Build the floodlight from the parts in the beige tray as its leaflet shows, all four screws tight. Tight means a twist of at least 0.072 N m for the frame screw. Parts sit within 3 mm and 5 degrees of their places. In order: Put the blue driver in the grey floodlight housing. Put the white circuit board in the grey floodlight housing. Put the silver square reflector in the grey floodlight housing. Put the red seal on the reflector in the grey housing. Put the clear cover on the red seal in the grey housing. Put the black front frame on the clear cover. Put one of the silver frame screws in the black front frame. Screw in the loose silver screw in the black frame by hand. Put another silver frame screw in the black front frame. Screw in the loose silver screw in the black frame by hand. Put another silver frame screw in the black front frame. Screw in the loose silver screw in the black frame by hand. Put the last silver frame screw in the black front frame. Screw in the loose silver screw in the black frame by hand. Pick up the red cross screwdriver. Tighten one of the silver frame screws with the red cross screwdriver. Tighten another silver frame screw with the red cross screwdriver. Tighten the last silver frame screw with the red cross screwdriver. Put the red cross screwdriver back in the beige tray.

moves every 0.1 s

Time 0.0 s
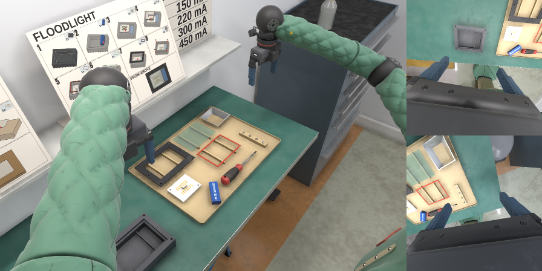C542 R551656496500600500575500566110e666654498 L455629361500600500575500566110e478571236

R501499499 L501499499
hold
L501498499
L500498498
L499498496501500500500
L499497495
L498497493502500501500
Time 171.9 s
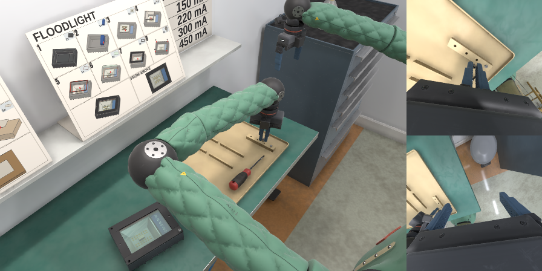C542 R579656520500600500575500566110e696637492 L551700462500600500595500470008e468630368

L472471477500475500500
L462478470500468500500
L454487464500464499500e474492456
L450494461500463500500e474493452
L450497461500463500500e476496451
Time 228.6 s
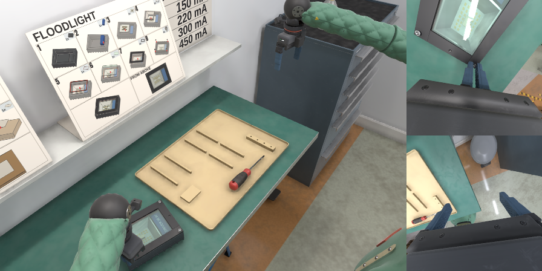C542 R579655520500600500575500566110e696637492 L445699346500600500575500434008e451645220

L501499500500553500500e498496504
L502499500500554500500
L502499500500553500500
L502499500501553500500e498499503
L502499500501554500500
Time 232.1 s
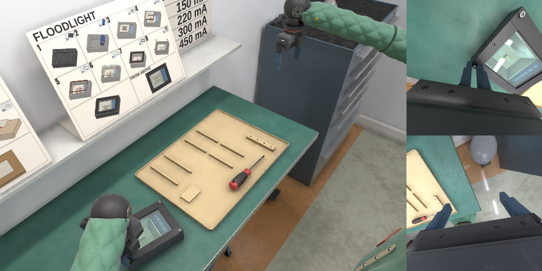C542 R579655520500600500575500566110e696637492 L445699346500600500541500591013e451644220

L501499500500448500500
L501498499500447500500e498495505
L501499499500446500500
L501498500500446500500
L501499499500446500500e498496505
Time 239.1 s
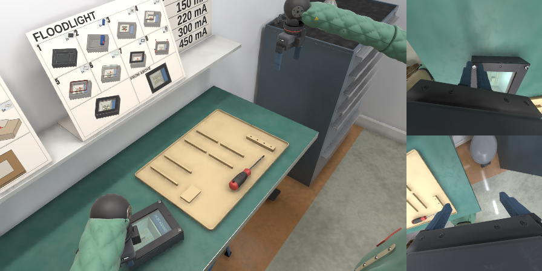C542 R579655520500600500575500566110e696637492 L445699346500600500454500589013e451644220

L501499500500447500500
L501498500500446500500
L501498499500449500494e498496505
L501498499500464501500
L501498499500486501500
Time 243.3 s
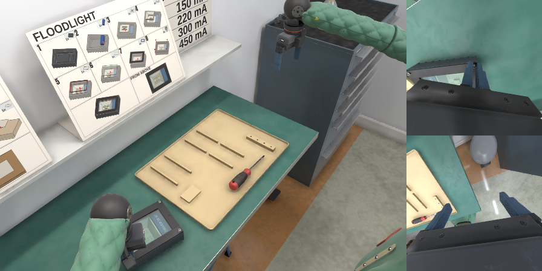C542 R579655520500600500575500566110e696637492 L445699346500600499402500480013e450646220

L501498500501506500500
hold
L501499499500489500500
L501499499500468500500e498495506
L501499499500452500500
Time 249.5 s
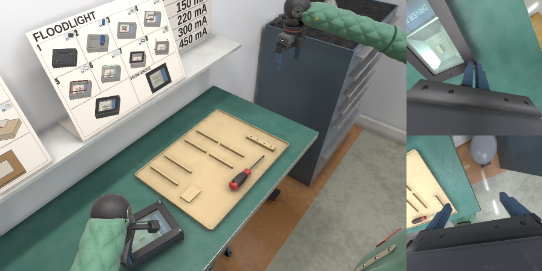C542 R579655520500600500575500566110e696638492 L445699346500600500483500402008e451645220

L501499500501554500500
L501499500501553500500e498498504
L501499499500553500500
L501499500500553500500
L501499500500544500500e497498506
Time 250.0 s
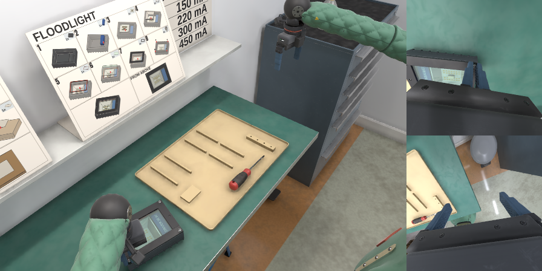C542 R579655520500600500575500566110e696637492 L445699346500600500407500463008e450646220

L501499500500522500500
hold
hold
hold
R499501495500502500460 L501499499501500500515
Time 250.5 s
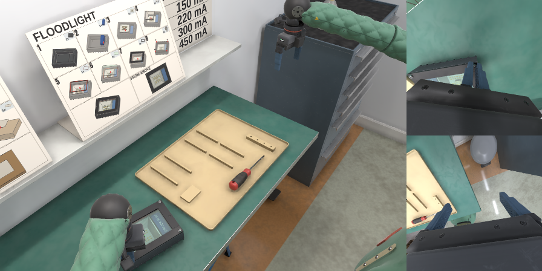C542 R579655520500600500575500566110e696637492 L445699346500600499402500482008e450646220

R496505488500505500460 L501498499
R491511478500510500460 L501493499500499500500
R486516469500515500460 L502487500500497500540
R480520457500520500474 L504479505502489501540
R477520450500522501500 L507476510503478501500
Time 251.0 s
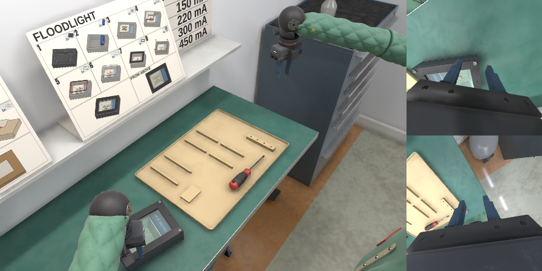C542 R572663506500600500588500547040e694639493 L446694347500600501403500476063e450645220

R476522446500524501500e478500504 L510476514505465503500e496486512
R476521448500524500500e475498504 L512479517506458504500e495484515
R475520446499524500500e470499505 L513478518506454505500e494482518
R475520445499524501500e467499505 L513479519505453506500e492479524
R476521446500524501500e466500505 L513481518504453507500e491476529
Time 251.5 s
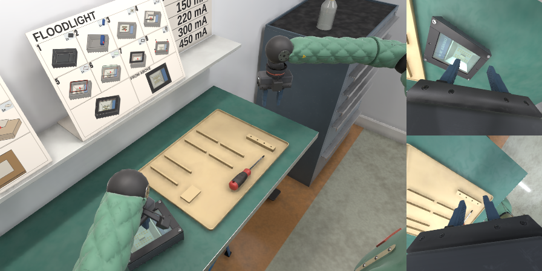C542 R557675477500600500600500503040e681638495 L452683356488599507448500414063e448637227

R477520448500523500500e463500504 L512481517503454508500e491472534
R477519449499523500500e460500503 L513482516501456507500e491469540
R476519448499524501500e457500502 L514483516500455507500e493465546
R476521447500524501500e453500500 L515484517498453508500
R476522447500524501500e452502499 L517486517497452508500
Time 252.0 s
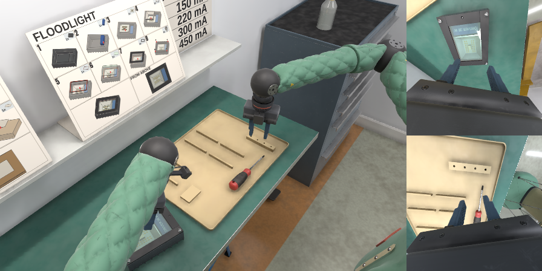C542 R543687448501600501591500459040e659636496 L458674365474596490533499406063e445619248

R478522452499522501500e453503497 L520488518496451507500
R483521461499518500500 L520489518494452506500
R488517471500514500500 L522489519493451505500e503474558
R492511482500509501500 L524491520493451504500e505477553
R497505490500505501500 L525490521492451502500e506481548
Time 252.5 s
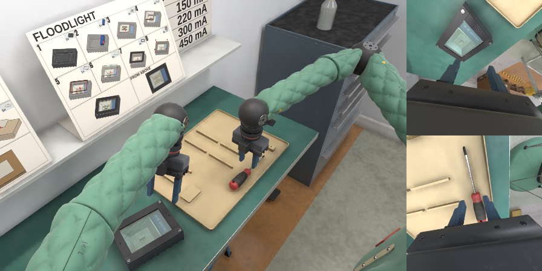C542 R533698429501600500574500433040e640637495 L470669376488590459596500471063e447602277

L525490521492452500500e506486540
R501499499 L526491522492451499500e505490533
L526491524492451498500e504493525
L525491525493451496500e502498517
L525490527494451495500e492515505
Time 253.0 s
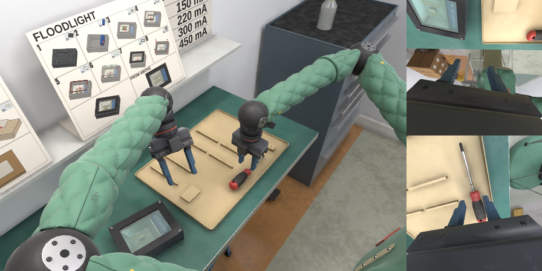C542 R533698428500600500573500432040e639637495 L483665389534582455580500560063e451595290

L525490527496451494500e480540495
L524492529497450493500e476551486
L521492528498453492500e482543482
L519491527499456492500e487535480
L516492522501465494500e492524483
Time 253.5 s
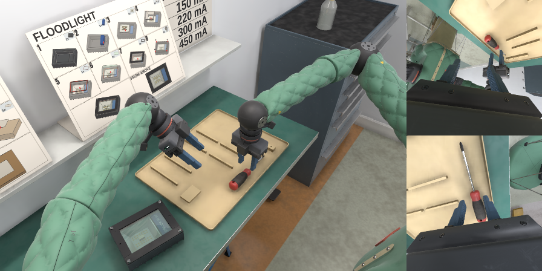C542 R533698428500600500573500432040e639637495 L495661404568574497504501600063e442614281

L510494515502477496500
L506496508501487497500
hold
L501499500501499500500
hold
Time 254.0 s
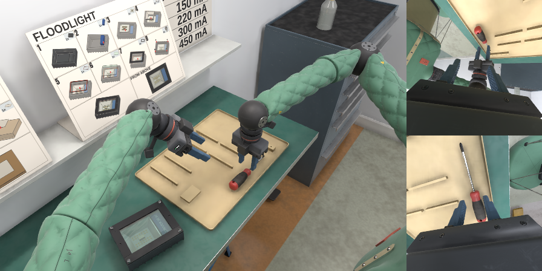C542 R533698428500600500573500432040e639637495 L498659409570570513481501598063e441617276

hold
hold
hold
R502499501 L503499500
R503499501
hold
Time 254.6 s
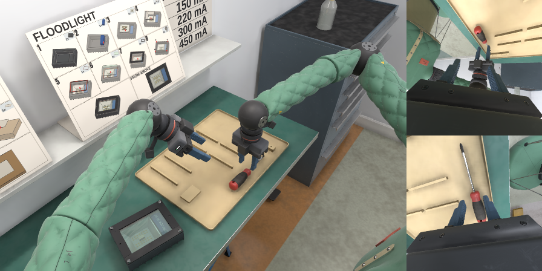C542 R533698428500600500573500432040e640637495 L498659409570571513481500598063e441617276

hold
R501500500500500500496
R501504499500499500500
R501510497500498500500
R501515498500498500500
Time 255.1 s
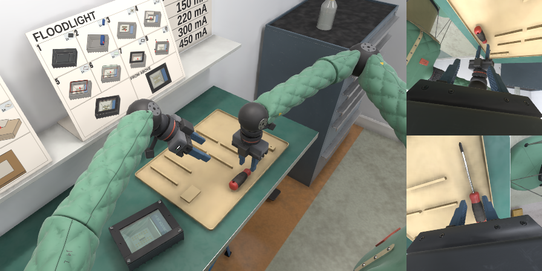C542 R533701428500600500574500433036e639638495 L498659409570571513481500598063e441617276

R501518499
R502517500
R502513500
R502506500
hold
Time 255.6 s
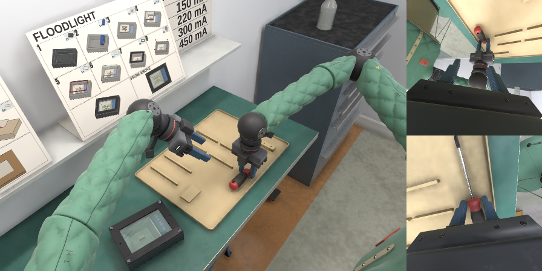C542 R534709428500600500575500434036e639643496 L498659409570571513481500598063e441617276

R501499500
hold
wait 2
R501498499500500501464
hold
R501499500
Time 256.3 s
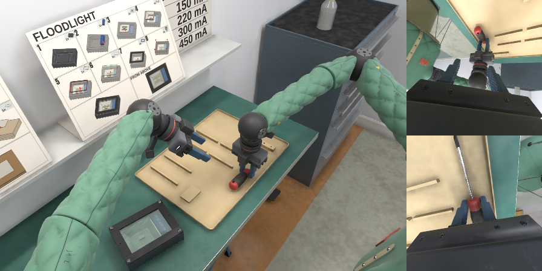C542 R533709428500600500575500434026e639643496 L498659409570571513481500598063e441617276

hold
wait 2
R501496500
R501490500500500500500e498496499
R501485500e499493499
R502484500e499495499
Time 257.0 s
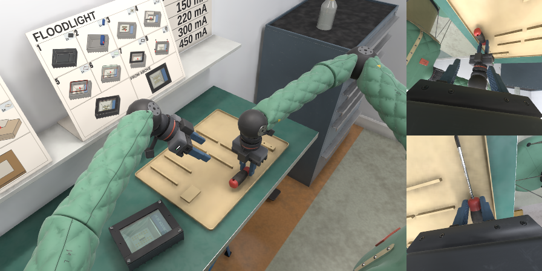C542 R533706428500600500575500433026e639641495 L498659409570571513481500598063e441617276

R502488500e500498500
R501493500
hold
hold
hold
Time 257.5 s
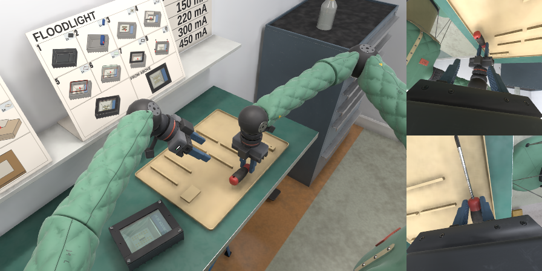C542 R533703428500600500575500434026e639639495 L498659409570571513481500598063e441617276

R502493499
R501486499
R498478496497503502500
R495474493494507505500
R492474491491512510500
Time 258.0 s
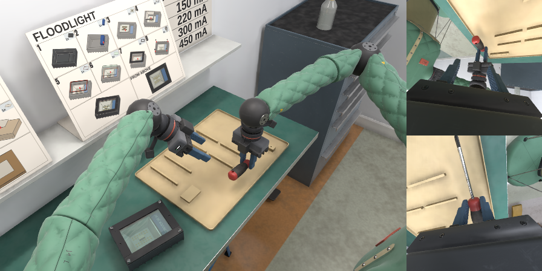C542 R532695426496600496571500430026e641637495 L498659409570571513481500598063e441617276

R488475488488516514500e515507503
R485478484487518516500
R483480482488518517500
R482483483490518518500
R483486485491518518500
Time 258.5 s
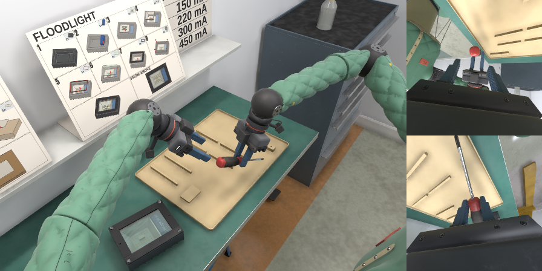C542 R523684418464592482545500411026e648640497 L498659409570571513481500598063e441617276

R483488486492518519500
R483489487493517518500
R487491489496512514500e497508501
R493494493498507509500e497504500
R497496496499504505500
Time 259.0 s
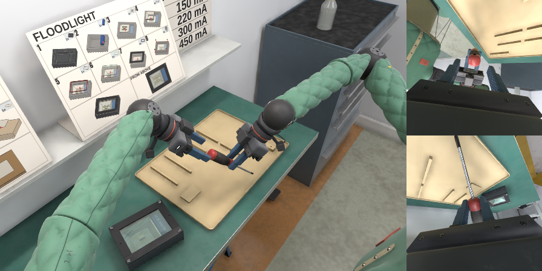C542 R515679412437577487520500402026e648644497 L498659409570571513481500598063e441617276

hold
hold
R502499500
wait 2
L505502500
L510507501
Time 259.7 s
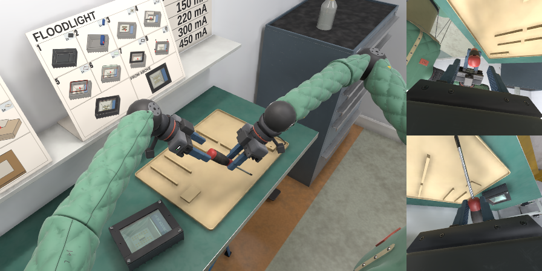C542 R515679412436576487519500402026e648644497 L499660409570571513481500598063e441617276

L516512503
L520516505
L522518504
L521518503e499502514
L516514503
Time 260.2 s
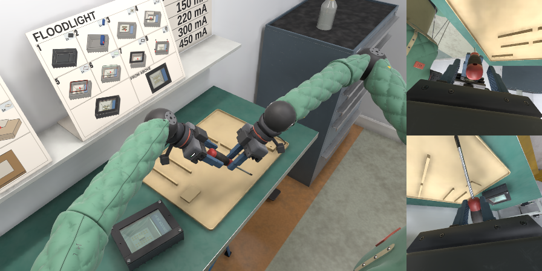C542 R515679412436576487519500402026e648644497 L508669411570571513481500598063e441618281

L512509502
hold
L503500500
hold
L501498500500500500460
L501498500500500500460
L501499500500500500460
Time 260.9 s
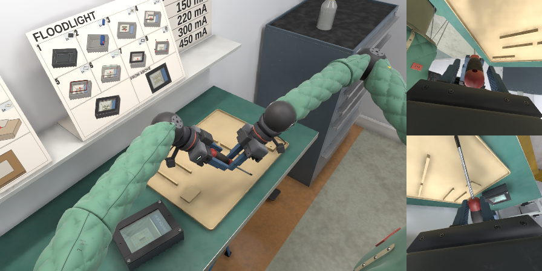C542 R515679412436576487519500402026e648644497 L511672411570570513481500598063e441618282

hold
hold
hold
L502498499500500501460
L502498499500500501467
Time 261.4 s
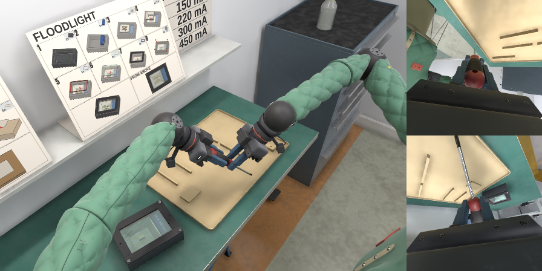C542 R515679412436575487519500402026e648644497 L511672411569571513481500598033e441618282

hold
L501499500500500500500
hold
hold
hold
R501498500500500500524
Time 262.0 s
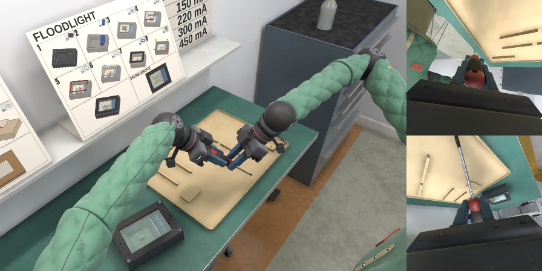C542 R515679412436575487519500402026e648644497 L511672411569571513481500598033e441618282

hold
hold
hold
R504497500
R507493500
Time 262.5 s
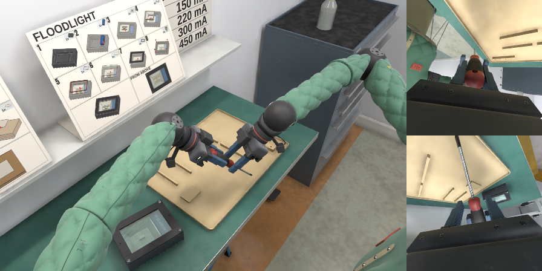C542 R515679412436576487519500402050e649644497 L511672411569571513481500598033e441618282

R512486502
R517480503
R518480503
R514484502
R508490501
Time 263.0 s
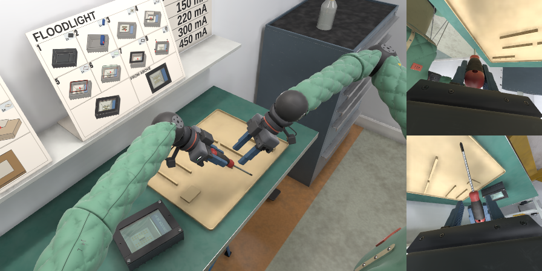C542 R522670413436575487519500402050e656640497 L511672411569571513481500598033e441618282

hold
R501499500
hold
hold
L498496498500499502500
